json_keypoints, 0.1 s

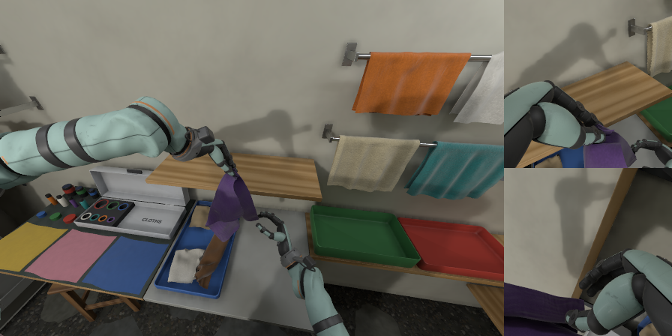R 431 39 320, 12 89 45, 99 -10 -6, 28, tips 13 19 104, 18 60 105, 3 60 105. L 419 114 507, 0 -50 -86, -100 -1 0, 0, tips 14 -33 106, 18 -43 106, 3 -37 105. Base. Head 9 36. Camera 85 14 769, 80 12 -59, 15 -99 0
{"right": {"points": [417.1, -67.7, 266.5, 407.2, 41.0, 321.8, 455.2, 36.1, 318.8], "thumb": [12.6, 18.8, 104.4], "index": [17.7, 59.5, 105.0], "middle": [3.4, 59.9, 105.0]}, "left": {"points": [418.6, 174.7, 610.5, 408.9, 114.1, 506.9, 428.9, 114.4, 506.8], "thumb": [13.7, -33.4, 105.6], "index": [18.3, -43.5, 105.9], "middle": [3.2, -36.7, 105.1]}, "base": [0.0, 0.0, 0.000], "head": [0.149, 0.621]}

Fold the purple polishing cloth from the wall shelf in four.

{"right": {"points": [417.0, -57.8, 270.9, 407.1, 50.9, 326.3, 454.9, 46.1, 323.3], "thumb": [12.7, 18.8, 104.4], "index": [17.6, 59.6, 105.0], "middle": [3.4, 60.0, 105.0]}, "left": {"points": [418.6, 174.6, 610.3, 408.9, 114.1, 506.7, 428.9, 114.4, 506.6], "thumb": [17.0, -66.6, 88.0], "index": [15.3, -21.8, 94.8], "middle": [4.8, -27.2, 98.5]}, "base": [0.1, 0.0, 0.000], "head": [0.149, 0.622]}
